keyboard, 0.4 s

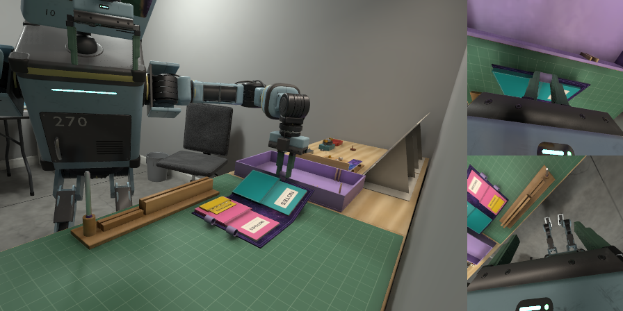R -282 1 646, 0 100 0, -93 0 -38, 110. L 185 277 823, 0 100 0, 79 0 -61, 22. Base. Camera 359, 3 28 96, 100 -10 0

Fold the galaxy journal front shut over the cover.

L> a37 r54 s49 i5 l4 x2
